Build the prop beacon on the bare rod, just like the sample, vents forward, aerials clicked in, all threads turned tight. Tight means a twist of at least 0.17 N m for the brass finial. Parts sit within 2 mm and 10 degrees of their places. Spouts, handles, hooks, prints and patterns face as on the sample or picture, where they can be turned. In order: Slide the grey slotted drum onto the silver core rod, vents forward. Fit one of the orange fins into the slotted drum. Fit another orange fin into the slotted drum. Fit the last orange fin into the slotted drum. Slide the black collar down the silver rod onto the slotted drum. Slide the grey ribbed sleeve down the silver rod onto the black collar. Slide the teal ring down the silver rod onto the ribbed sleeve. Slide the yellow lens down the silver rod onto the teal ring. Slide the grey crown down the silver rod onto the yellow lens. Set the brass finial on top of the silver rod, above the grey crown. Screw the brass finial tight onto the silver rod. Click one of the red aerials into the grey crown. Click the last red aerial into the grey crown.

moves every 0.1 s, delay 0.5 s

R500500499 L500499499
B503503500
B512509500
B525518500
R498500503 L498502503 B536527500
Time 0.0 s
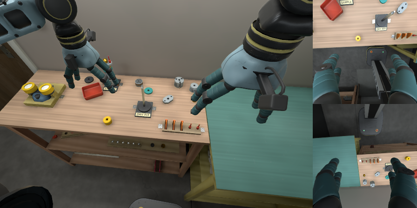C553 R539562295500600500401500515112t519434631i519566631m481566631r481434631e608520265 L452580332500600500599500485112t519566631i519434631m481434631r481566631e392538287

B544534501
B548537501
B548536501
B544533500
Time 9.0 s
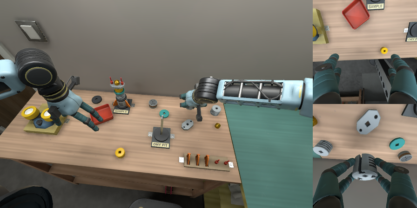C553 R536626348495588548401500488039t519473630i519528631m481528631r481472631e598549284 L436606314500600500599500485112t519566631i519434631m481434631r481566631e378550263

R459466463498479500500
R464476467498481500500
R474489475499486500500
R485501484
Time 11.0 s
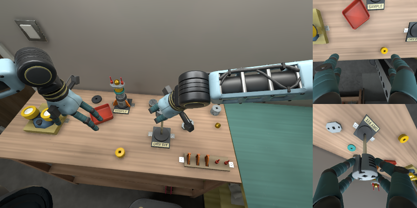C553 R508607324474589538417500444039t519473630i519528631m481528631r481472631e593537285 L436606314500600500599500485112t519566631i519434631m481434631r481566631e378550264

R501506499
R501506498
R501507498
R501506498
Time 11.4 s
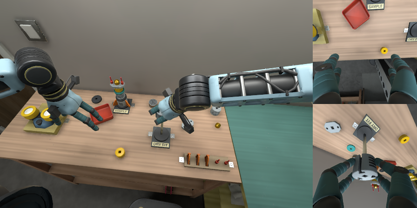C553 R508610324474589538418500443039t519473630i519528631m481528631r481472631e594539285 L436606314500600500599500485112t519566631i519434631m481434631r481566631e378550264

R501505499
hold
hold
hold
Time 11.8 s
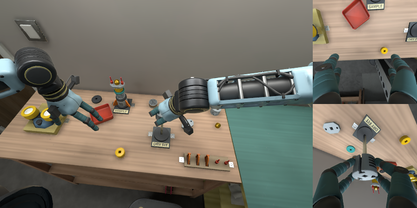C553 R508612324474588538418500443039t519473630i519528631m481528631r481472631e593540286 L436606314500600500599500485112t519566631i519434631m481434631r481566631e378550264

R501509498e497503502
R501519498e497508503
R501531499e494513505
R501537499e494521505
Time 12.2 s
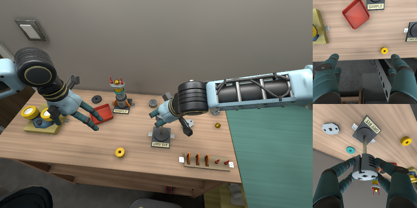C553 R508614324474589538418500443039t519473630i519528631m481528631r481472631e593541286 L436606314500600500599500485112t519566631i519434631m481434631r481566631e378550264

R501540499e494522505
R501541498
R501540498
R501541498
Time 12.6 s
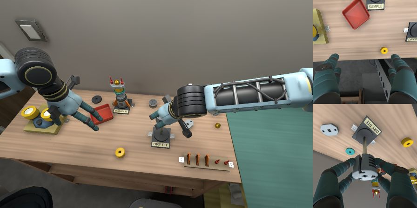C553 R508619324474589538418500443039t519473630i519528631m481528631r481472631e592543287 L436606314500600500599500485112t519566631i519434631m481434631r481566631e378550264

R501537498
R501532498
R501523499
R501516499
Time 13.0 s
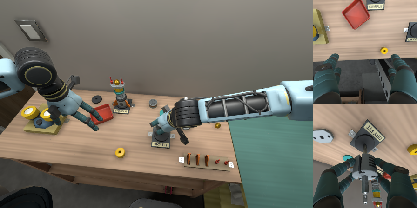C553 R508635325474589538418500443039t519473630i519528631m481528631r481472631e590551288 L436606314500600500599500485112t519566631i519434631m481434631r481566631e378550264

hold
hold
hold
Rt500510498i501484496m501484496r501516496
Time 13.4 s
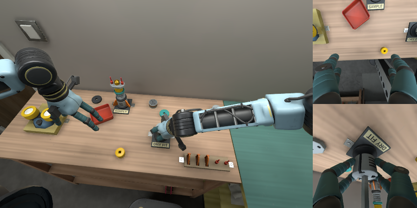C553 R508646324474589538418500443039t519473630i519528631m481528631r481472631e588559289 L436606314500600500599500485112t519566631i519434631m481434631r481566631e378550263

Rt500503499i500494499m500495499r500505499
Rt500499500i500501500m500501500r500499500
Rt500497500i500503500m500503500r500497500
Rt500495500i500505500m500505500r500496500
Rt500487500i500513500m500512500r500488500
Rt500490501i500511500m500511500
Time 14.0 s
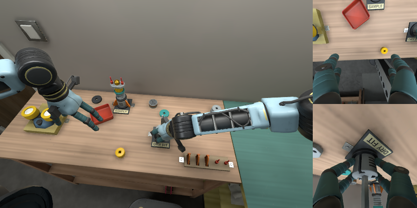C553 R508647324474589538418500443042t519471630i519529631m481529631r481470631e588560289 L436606314500600500599500485112t519566631i519434631m481434631r481566631e378550264

Ri500507500m500507500r500493500
hold
hold
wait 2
R501490497
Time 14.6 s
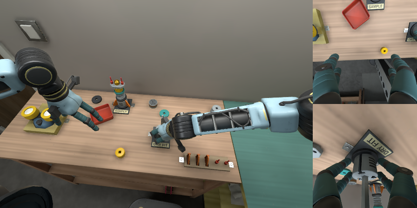C553 R508647324474589538418500443065t519459631i519541631m481540631r481460631e587560289 L436606314500600500599500485112t519566631i519434631m481434631r481566631e378550264

R504481494500502500500
R511476484498508499500
R520477472496514498500
R528483460493521497500e515490493
R533488454492524496500
R535493451491527496500
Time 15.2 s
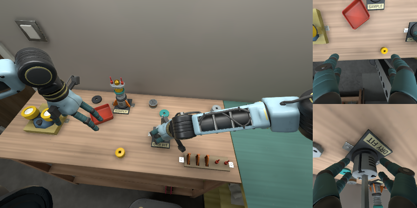C553 R509643323474589539417500444065t519459631i519541631m481541631r481460631e588559288 L436606314500600500599500485112t519566631i519434631m481434631r481566631e379550263

R535494451491527497500
R535494452490527498500
R534496454490526498500
R530502460491522499500
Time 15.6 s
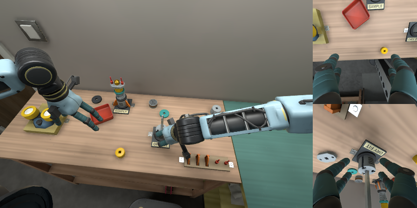C553 R518638311486592537406499465065t519459631i519541631m481541631r481460631e594555286 L436606314500600500599500485112t519566631i519434631m481434631r481566631e378550264

R523510468493517499500
R515514480496511499500
R507514489
R503511495
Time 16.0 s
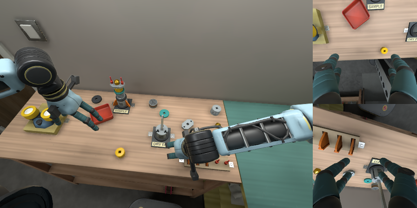C553 R529636295498596529400499495065t519459631i519541631m481541631r481460631e601556282 L436606314500600500599500485112t519566631i519434631m481434631r481566631e378550264

hold
hold
hold
R501500499
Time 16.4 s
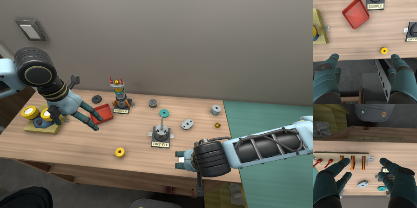C553 R534640289502597525400500508065t519459631i519541631m481541631r481460631e604559279 L436606314500600500599500485112t519566631i519434631m481434631r481566631e378550264

hold
hold
hold
Rt499506500i500494500m500494500r500506500
Rt499512500i500488500m500488500r500512500
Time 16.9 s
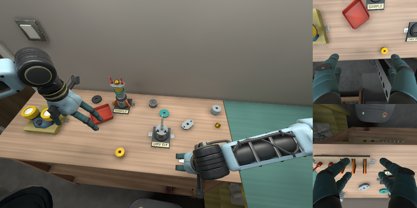C553 R534641289502597524400500508065t519459631i519541631m481541631r481460631e604560279 L436606314500600500599500485112t519566631i519434631m481434631r481566631e378550264

Rt500512500i500488500m500488500r500512500
Rt500512500i500488500m500488500r500512500
Rt500512500i500488500m500488500r500512500
Rt500513500i500488500m500488500r500512500
Rt500504499i500495499m500495499r500504499
Rt500514495i500479493m500480493r500520493
Rt500504499i500494499m500495499r500505499
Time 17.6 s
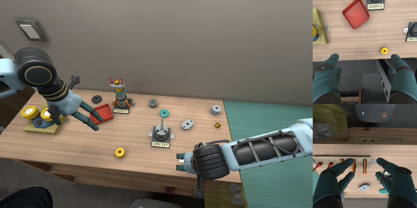C553 R534641289502597524400500508044t518471631i519530631m481530631r481470631e604560279 L436606314500600500599500485112t519566631i519434631m481434631r481566631e378550264

Rt500513495i500481492m500482492r500518492
Rt500496502i500505503m500505503r500495503
Rt500503500i500494499m500494499r500506499
R501501500t500493503i500509504m500508504r500492504
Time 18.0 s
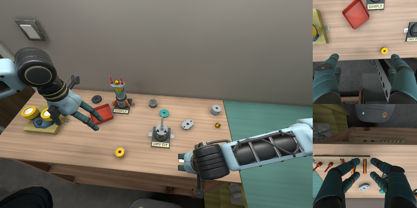C553 R534641289502597524400500508015t518485630i519516630m481516630r481484630e604560279 L436606314500600500599500485112t519566631i519434631m481434631r481566631e378550264

R501507502500501501500r500494503
R501514504500502501500
R501521504e495508502
R501524503500501500500
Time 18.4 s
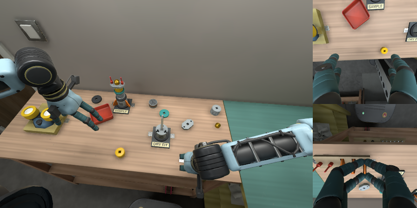C553 R534641289502597524400500508002t518489629i519508629m481509628r481491628e604560279 L436606314500600500599500485112t519566631i519434631m481434631r481566631e378550264

R501521501
R500516500
R500509499
R501504499
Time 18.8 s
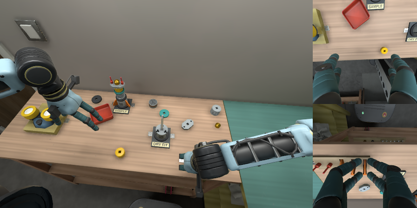C553 R534645290502597524400499509013t518485631i519514631m481514631r481486631e604562279 L436606314500600500599500485112t519566631i519434631m481434631r481566631e378550264

R501501499
hold
hold
hold
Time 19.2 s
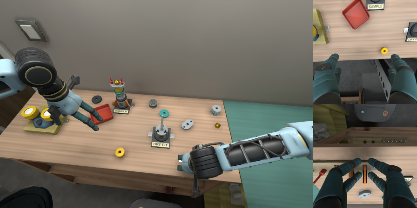C553 R534651290502597524400500510014t518485631i519515631m481515631r481485631e602565279 L436606314500600500599500485112t519566631i519434631m481434631r481566631e378550264

hold
Rt500481500i500512500m500483492r500517492
Rt500473502i500518503
Rt500473500i500518502m500483492r500517492
Rt500482499i500518501m500484491r500516491
Ri500515499
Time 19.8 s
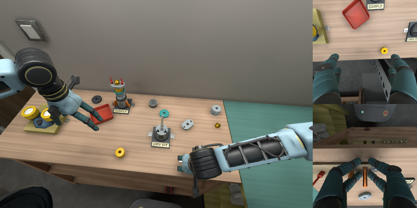C553 R534652290502597524400500510014t518485631i519515631m481515631r481485631e602565279 L436606314500600500599500485112t519566631i519434631m481434631r481566631e378550264

Ri500514498r500516491
Ri500510498
hold
hold
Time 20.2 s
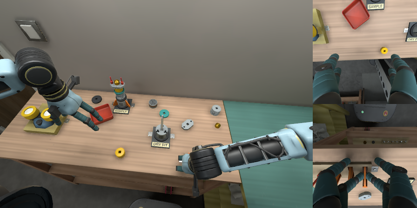C553 R534652290502597524400500510063t518455632i519534633m481508628r481492628e602565279 L436606314500600500599500485112t519566631i519434631m481434631r481566631e378550264

R500488499
R499476501500498500500
R494466510499487500500
R489465520498474500500
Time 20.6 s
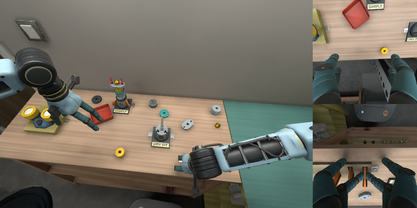C553 R534652290502597524400500510080t518451631i519548631m481508628r481492628e602565279 L436606314500600500599500485112t519566631i519434631m481434631r481566631e378550264

R483468531497461499500
R479472537497454499500
R476475542497451499500
R476477544497451499500
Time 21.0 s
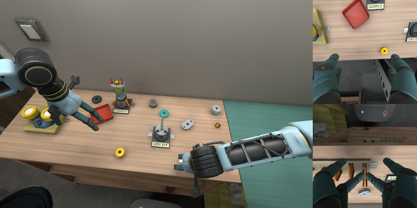C553 R534646291501597524400500506081t518451631i519549631m481508628r481492628e603562279 L436606314500600500599500485112t519566631i519434631m481434631r481566631e378550264

R477483541498455499500e477483514
R479490535499461499500e478492513
R486501523500473500500
R493509512500485500500
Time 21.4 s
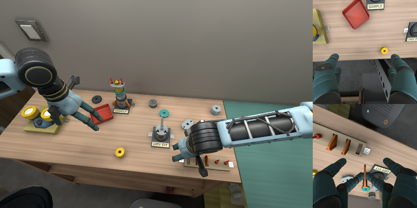C553 R527636303492598518409500458081t518451631i519549631m481508628r481492628e601551282 L436606314500600500599500485112t519566631i519434631m481434631r481566631e378550264

R498510503
R501507500
R501503499
hold
